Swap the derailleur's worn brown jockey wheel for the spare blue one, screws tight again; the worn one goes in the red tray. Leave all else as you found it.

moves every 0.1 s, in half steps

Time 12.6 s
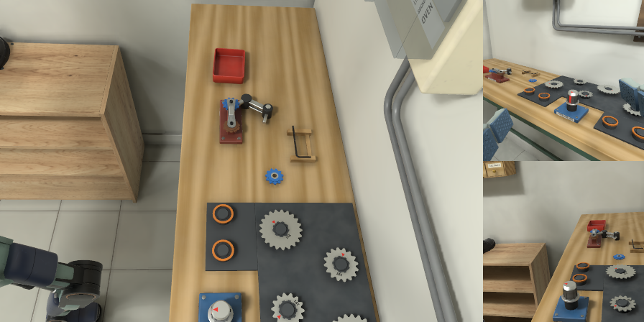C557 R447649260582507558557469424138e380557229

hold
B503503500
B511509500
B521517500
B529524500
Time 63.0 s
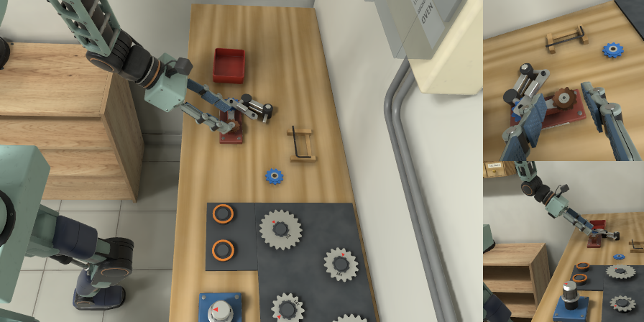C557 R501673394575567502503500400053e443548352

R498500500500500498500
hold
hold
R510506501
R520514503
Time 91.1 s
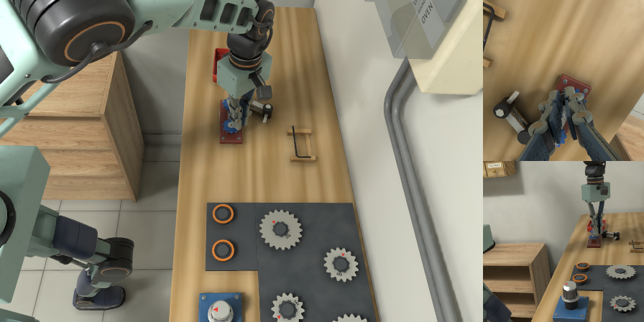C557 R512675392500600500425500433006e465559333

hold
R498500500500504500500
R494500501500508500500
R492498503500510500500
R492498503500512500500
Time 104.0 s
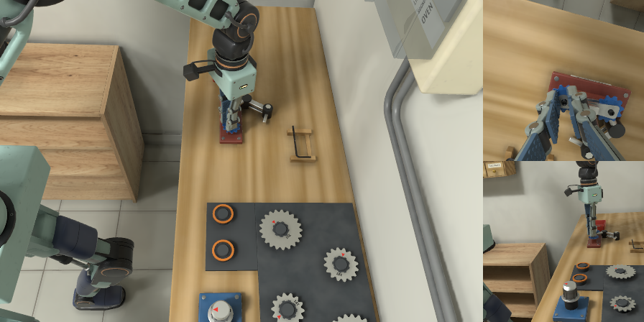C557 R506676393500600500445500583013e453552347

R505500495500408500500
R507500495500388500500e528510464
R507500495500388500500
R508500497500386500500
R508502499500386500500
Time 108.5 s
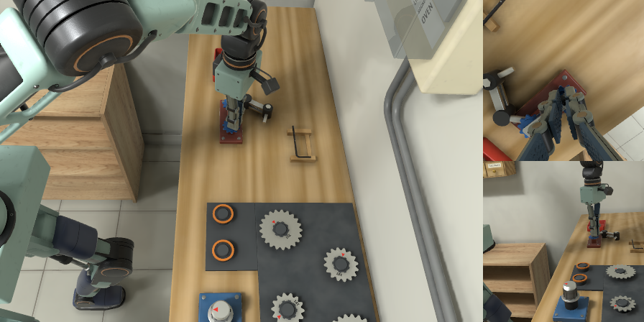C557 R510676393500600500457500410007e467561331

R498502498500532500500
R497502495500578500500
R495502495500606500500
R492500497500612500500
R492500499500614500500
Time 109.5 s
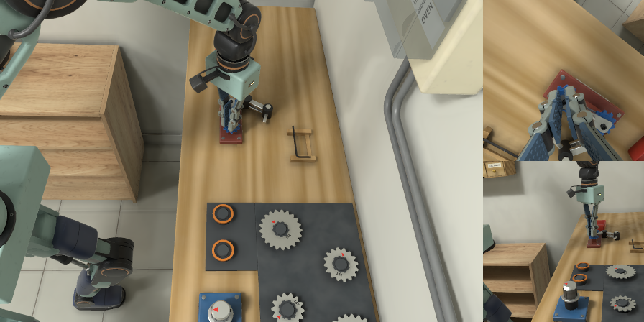C557 R506677393500600500429500570007e456553343

R495500507500584500506
R497500504500536500500
R503500496500478500500
R505500495500424500500
R507502493500394500500
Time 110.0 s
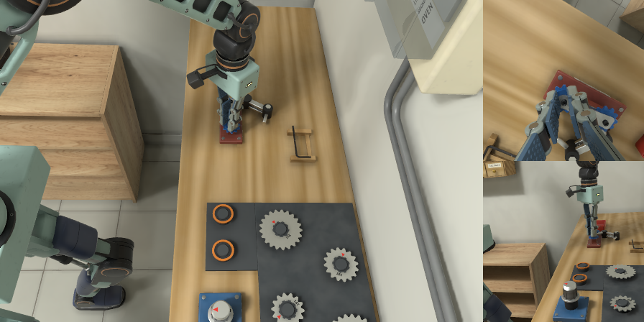C557 R506676393500600500429500570013e455553344

R507500495500386500500
R508500497500384500500
R508502499500388500500
R508502501500388500500
R508500503500386500500
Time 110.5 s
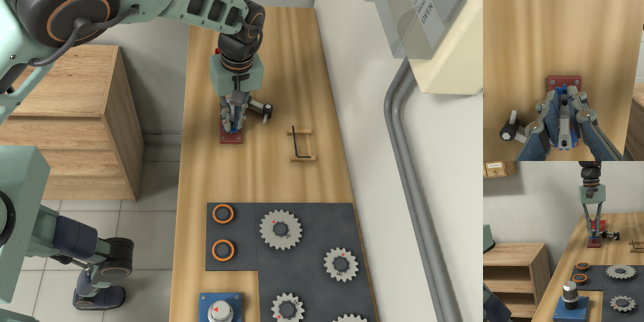C557 R508677392500600500408500460013e462556336

R508500503500386500500
R505502505500386500487
R503502505500416500500
R502500502500464500500
R500500500
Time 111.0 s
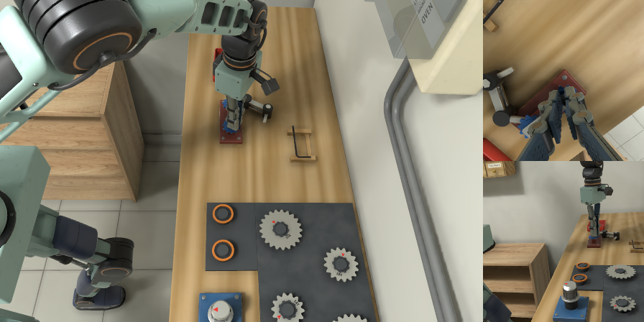C557 R510677393500600500456500410007e467561332

hold
R498500498500530500500
R497500495500576500500
R495500495500606500500
R493500495500614500500
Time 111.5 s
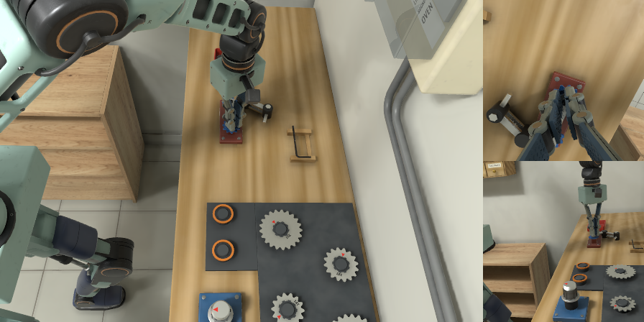C557 R509677393500600500419500441007e464558334

R492500497498614500500
R492500499498614500500
R492500501500614500500
R492500503500614500500
R493500505500612502500
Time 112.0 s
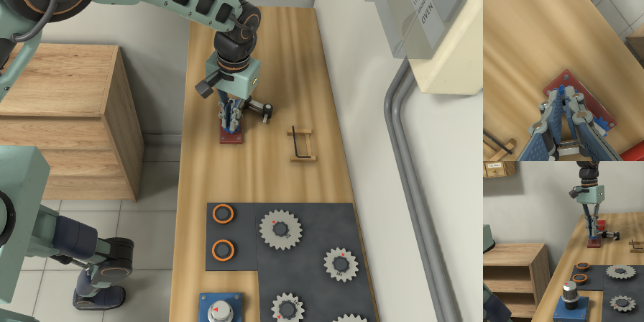C557 R507677392500600500410500544007e456553342

R493500507500612502510
R495500505500584500506
R497500504500538500500
hold
hold
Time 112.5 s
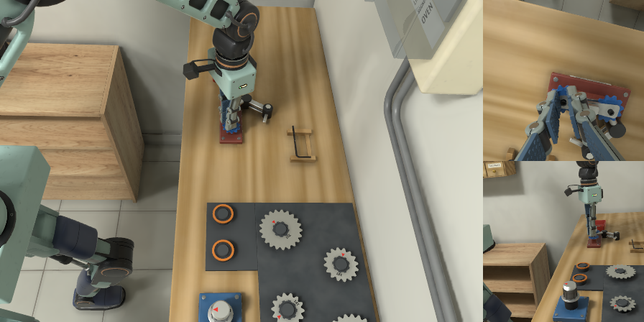C557 R506677393500600500450500587012e453553347

R503500496500470500500
R505500495500422500500e520506471
R505502495500394500500
R507500495500386500500
R508500497500384500500
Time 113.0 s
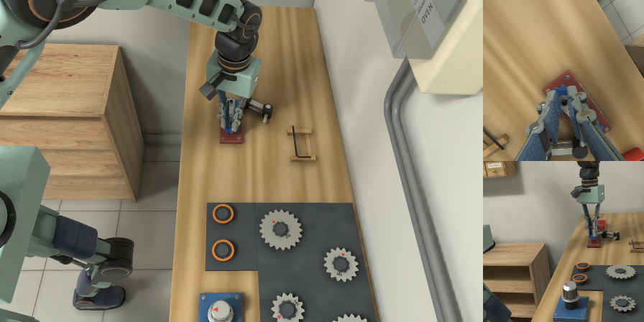C557 R507677392500600500406500534013e458554341

R508500499500386500500
R508502501500386500500
R508502503500388500500
R508500503500386500500
R505502505500386500500
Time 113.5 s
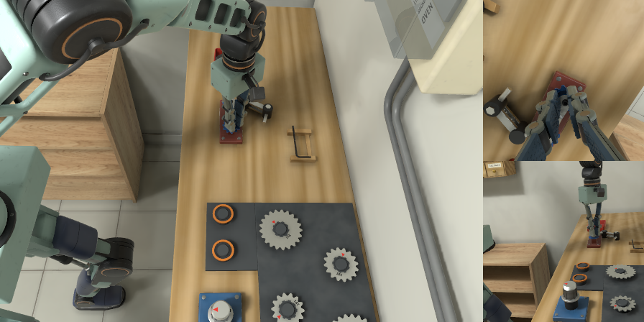C557 R509676393500600500433500425013e465559333

R503502505500418500500
R502502502500462500500
hold
hold
R498500500500500500487
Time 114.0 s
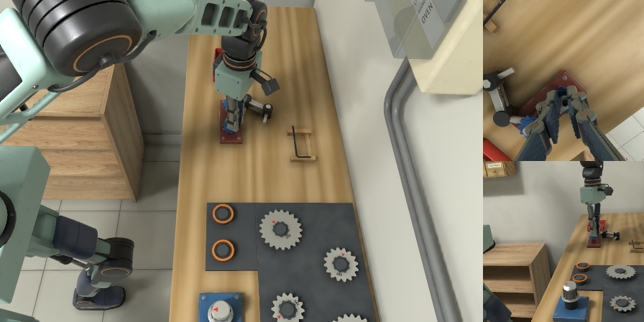C557 R510676393500600500456500410013e467561331

hold
hold
hold
R500500500500512500500
R498500498500554500500
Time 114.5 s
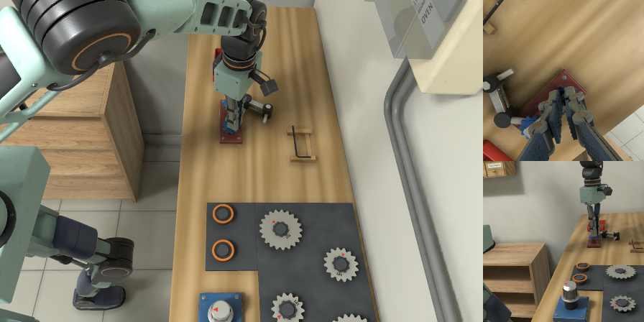C557 R509677393500600500449500414007e467561331

R497500495500594500500
R495500495500612500500
R492500497500616500500
R492500499500612500500
R492500501500614500500
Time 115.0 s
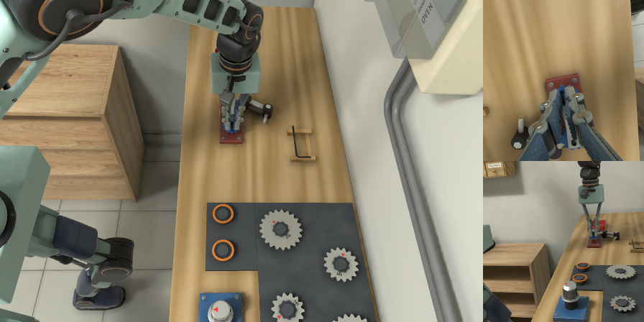C557 R508677392500600500400500501006e460555338

R492500503500614502500
R493500505500614502500
R493500507500616502500
R495500507500602500510
R497500506500560500506
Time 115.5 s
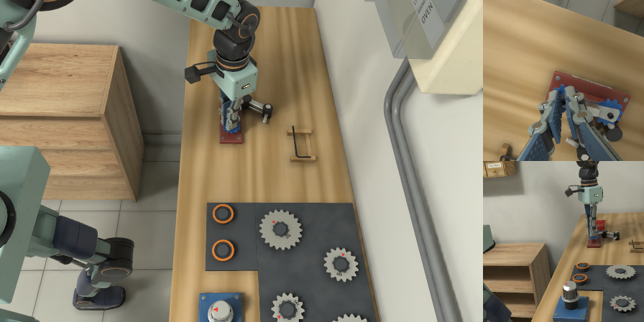C557 R506676393500600500447500585011e454553346

R498500502500520500500
hold
R500500498500488500500
R502500498500448500500
R505500495500406500500
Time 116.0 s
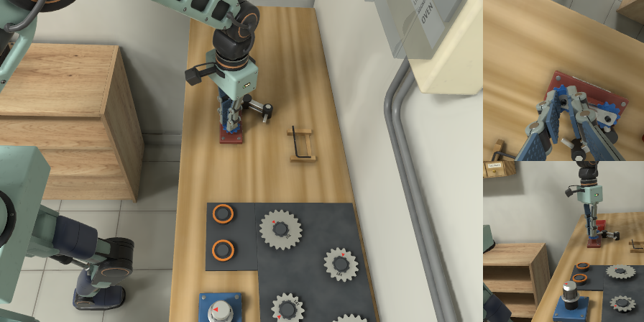C557 R506677393500600500436500577012e454553345

R507500493500388500500
R509500495500386500500
R508500499500384500500
R508502499500386500500
R508502501500384500500
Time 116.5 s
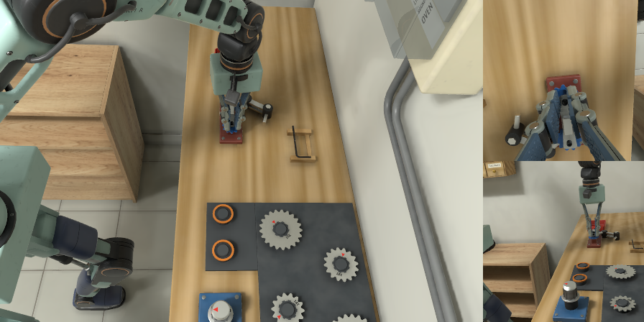C557 R508677392500600500405500470012e461556337

R508502503500386500500e531522470
R507502505500388500500
R505502505500398500487
R501502504500438500500
R500502502500480500500
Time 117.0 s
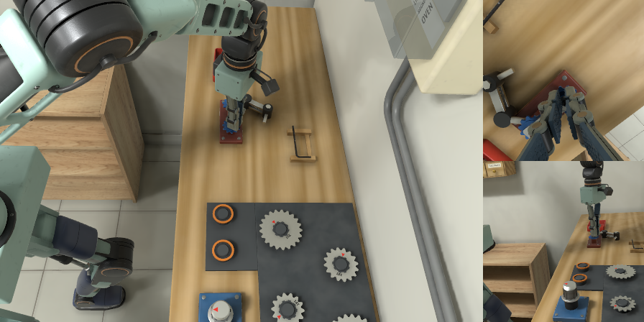C557 R510677393500600500456500410007e467561331

R500500500
hold
hold
R498500500500512500500
R496500497500552500500
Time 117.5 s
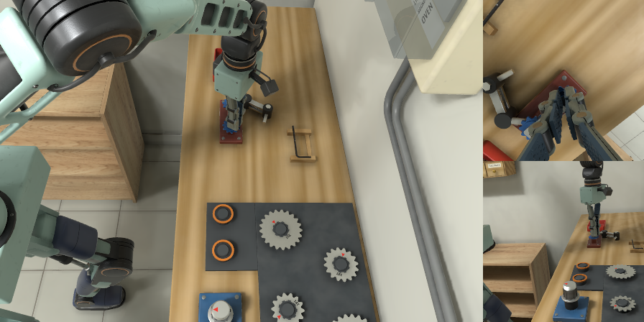C557 R510677393500600500448500414006e467561331

R495500495500594500500
R493500495500612500500
R492500497500614500500
R492500499500614502500
R492500501500614502500
